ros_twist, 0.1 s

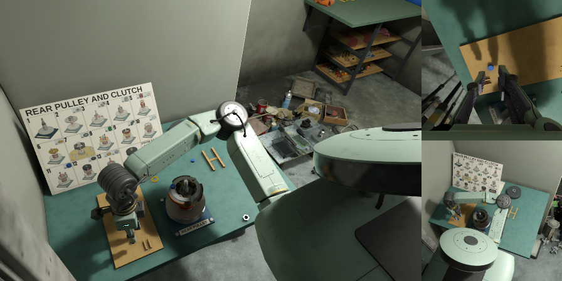R 476 353 912, 0 -1 -100, 96 -28 0, 26. Base. Camera 51 379 1699, 60 -37 -71, -46 -88 7

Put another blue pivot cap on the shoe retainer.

twist: {linear: {x: -0.003, y: 0.003, z: -0.007}, angular: {x: 0.00, y: 0.00, z: 0.00}}
gripper: {position: 0.026}
cmd_vel: {linear: {x: 0.000, y: 0.000}, angular: {z: 0.00}}
